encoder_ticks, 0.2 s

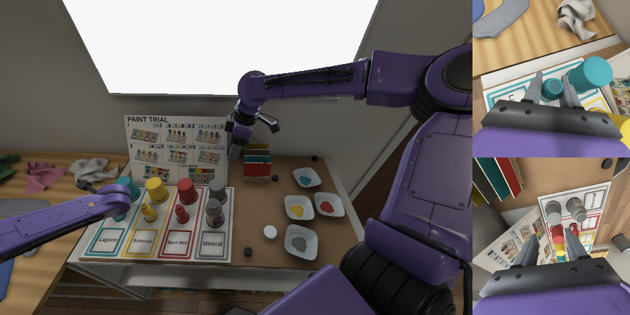R joints 154 41 26 105 -22 -69 -14, 511 -236 283, 13 22 -97, -87 50 0, 52. L joints 102 26 53 90 -106 -78 -47, 648 200 100, 61 35 -71, 49 -87 0, 35. Torso joints 765. Base. Camera 123 -38 684, 63 -34 -70, -47 -88 0
3798,2519,2339,3244,1794,1260,1892,52,3205,2345,2647,3072,840,1159,1518,35,765,0,0,2048

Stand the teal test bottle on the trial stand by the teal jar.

3798,2519,2339,3245,1794,1260,1892,52,3193,2337,2641,3060,831,1168,1525,25,765,0,0,2048
